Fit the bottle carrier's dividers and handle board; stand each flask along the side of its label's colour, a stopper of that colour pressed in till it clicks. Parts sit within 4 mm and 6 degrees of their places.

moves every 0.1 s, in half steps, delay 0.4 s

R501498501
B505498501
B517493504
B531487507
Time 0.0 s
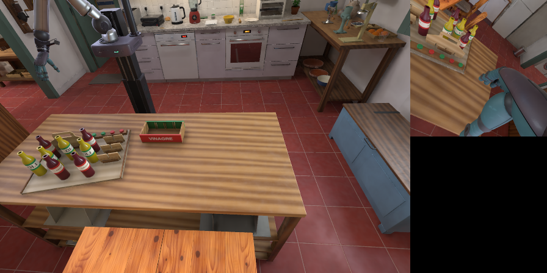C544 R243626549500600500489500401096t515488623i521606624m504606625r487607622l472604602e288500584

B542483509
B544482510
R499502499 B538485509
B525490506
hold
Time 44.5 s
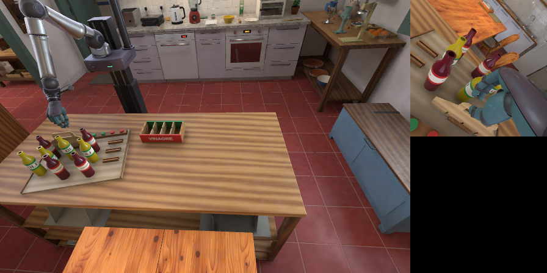C544 R287664465503599490522489403017t515531625i523562625m507563625r490540566l478539560e290534529

R494512500
hold
hold
hold
hold
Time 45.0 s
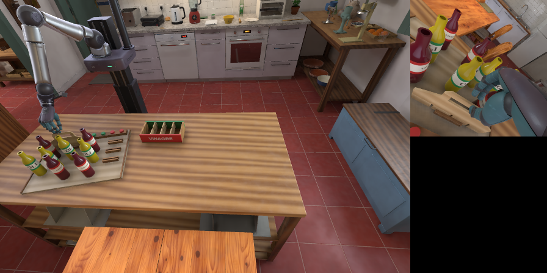C544 R276670461503599490515490402017t515531625i523562625m507563625r490540566l478539560e284541525

hold
R503500503
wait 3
R501506501500502503500
R503514503
R503522503
R501524501t500506500i500495500m500495500
R499520501
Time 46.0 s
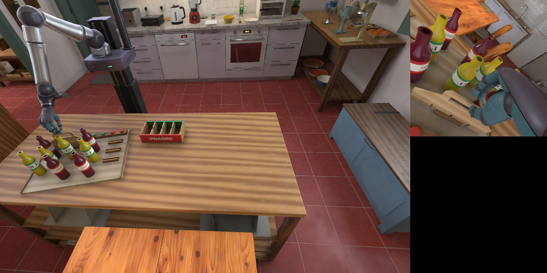C544 R277670461502599490515490402017t515531625i523562625m507563625r490540566l478539560e284541525

R500514503t500506500i500495500m500495500
Rt500506500i500494500m500494500
Rt500505500i500495500m500495500
R499500501t500506500i500494500m500494500
Rt501511496i499495498m499495498l501500499
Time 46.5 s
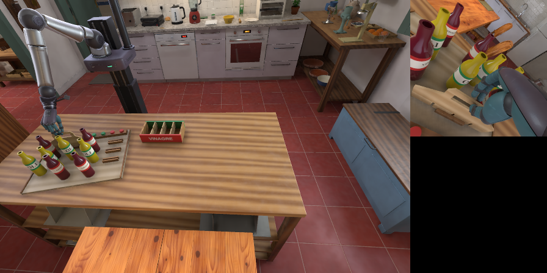C544 R277674461501599490514490402009t515535625i523559626m507559625r490540566l478539560e286544522

Rt504531484i497485492m498486491r500500498l501501498
Rt507546468i494477486m497478484r500500497l501500497
Rt508549464i493475485m498476483l501500497
Rt508548465r500500497l501500497
Rt508547466i493475486r500500497
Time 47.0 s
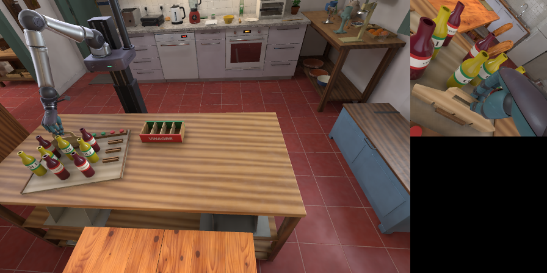C544 R277675461501599490514490402001t515538626i524554626m507554626r490540566l479539560e286545522

R500496503l500500498
R501482501i493474486r500500497l500500498
R503466503
R510446504i493474485r500501497l500501498
R523432508
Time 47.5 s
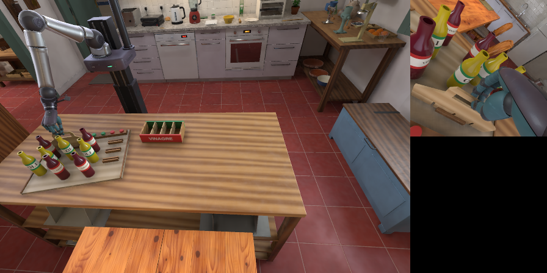C544 R277675461501599490514490402000t515541624i524554625m506554625r490540562l480539556e285545522

R550430511
R578438516500502500500i493474485r499501498l500501499
R605452519
R620464522501504499500
R629474523501506499500r500502499l500501499
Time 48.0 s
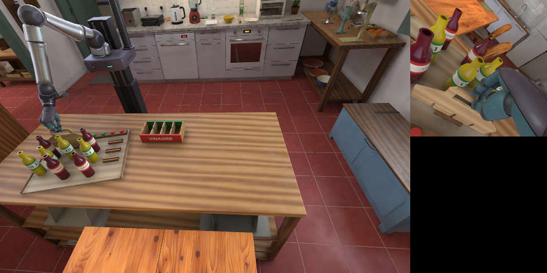C544 R278668461501599490514490402000t515541624i524554625m506554625r491541558l479540553e287539525

R634480524499506499500
R634484524499506499500
R634486524499506499500
R634486521500506500500e632490529
R635488523500508500500
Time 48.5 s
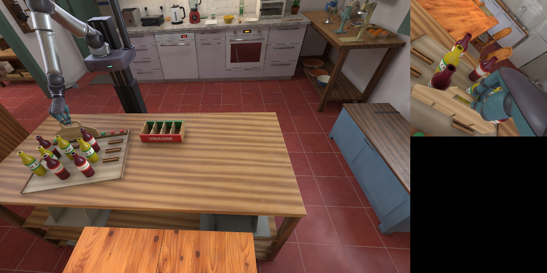C544 R299658465501599490512490401000t515541624i524554625m506554625r490542556l478541551e303529530

R636488521499508499500
R635488523499508499500
R634488521500506497500
R634488519500506497500
R634488519499506499500
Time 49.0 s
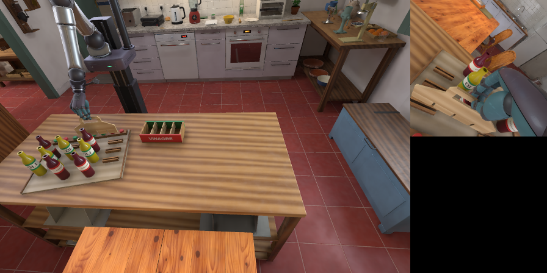C544 R327656469501599489507489401000t515541624i524554625m506554625r490543556l478542551e330526534

R635490520499508499500
R636490521499508499500
R636490521499506499500
R635490520499506499500
R635492520499506499500
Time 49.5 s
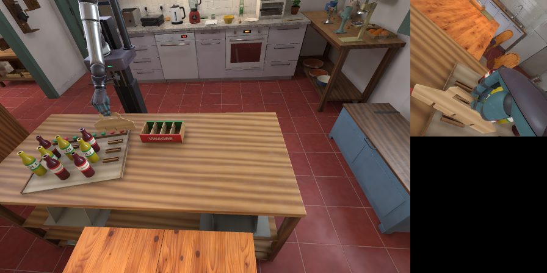C544 R356654473502599489502489401000t515541624i524554625m506554625r490543556l478542551e355528547

R636494521499506499500
R638496523499506499500
R635498526t509547467i493473484
R628504524499504499500
R610512524
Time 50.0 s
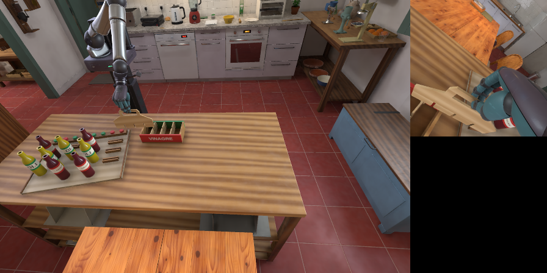C544 R384652476502599489496489401000t515541624i524554625m506554625r490543556l478542551e381539569

R585520520499502499500
R554526513
R529528508
R509520503
R501510501
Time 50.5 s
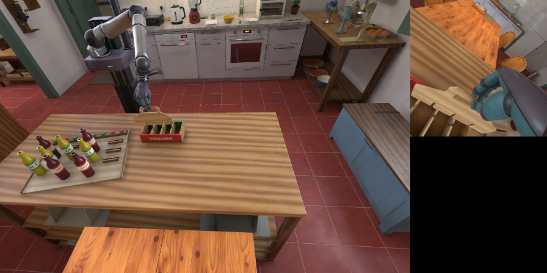C544 R412653481502599488493488401000t515541624i524554625m506554625r490543556l478542551e395561590

hold
R499500501
hold
hold
hold
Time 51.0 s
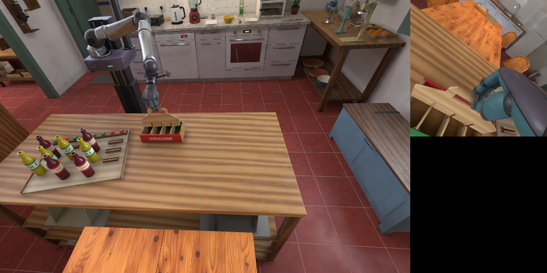C544 R419658482503599488492488401000t515541624i524554625m506554625r490543556l478542551e398569593

hold
R494496500
hold
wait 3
R499500501
R497504500499502499500
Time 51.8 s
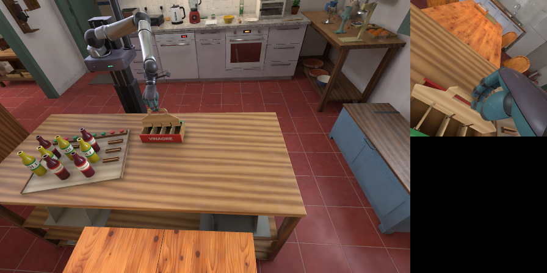C544 R419658482503599487492488401000t515541624i524554625m506554625r490543556l478542551e398569593

R497506500
R497508500
R499508501
R499510501
R499510501
R496510502
R496508502t508546467i493472483
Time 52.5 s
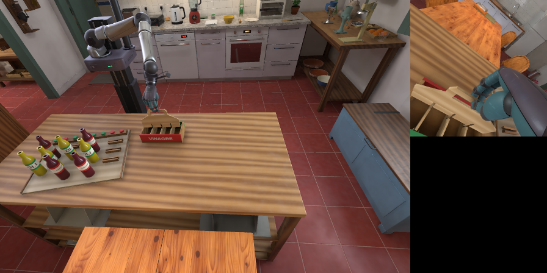C544 R419659482503599487492487401000t515541624i524554625m506554625r490543556l478542551e398570593

R493504502
R493504502
R496504502500500503500
R500504503
R503504503502500504500
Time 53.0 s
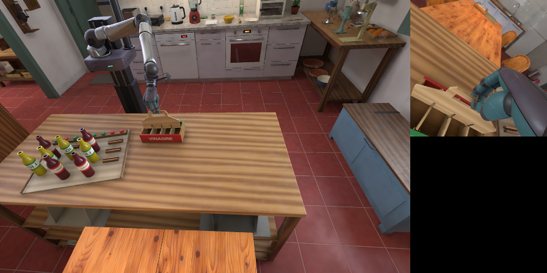C544 R419661482503599487491487401000t515541624i524554625m506554625r490543556l478542551e398572592

R504506501
R504508501500500503500
R504510501500500503500
R503510500
R501510501
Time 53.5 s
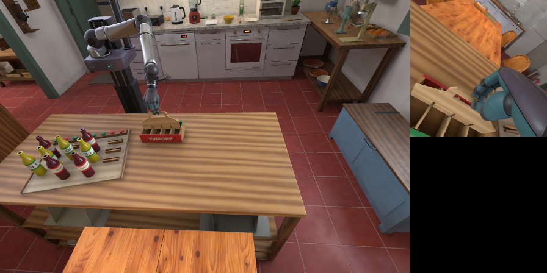C544 R419663482502599487492487401000t515541624i523554625m506554625r490543556l478542551e399573592

R499512501
R499512501
R499512501
R499512501
R497512503
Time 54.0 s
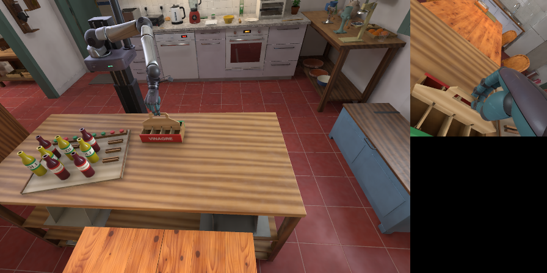C544 R420665482500599488492488401000t515541624i523554625m506554625r490543556l478542551e399576592

R496512502
R497512500
R499512501
R499512501
R499512501
